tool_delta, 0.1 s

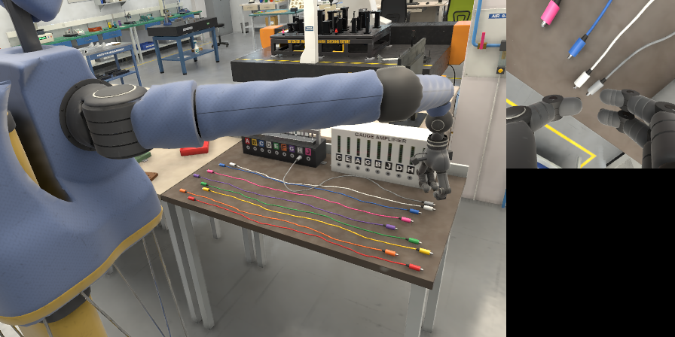R 543 726 1075, 5 100 -2, -5 2 100, 21, tips 0 -23 158, 15 21 161, -15 21 160. Base. Camera 779, -5 47 88, 99 10 0

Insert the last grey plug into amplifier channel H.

R500501498500498519501t500500500i500500500m500500500 B500500500
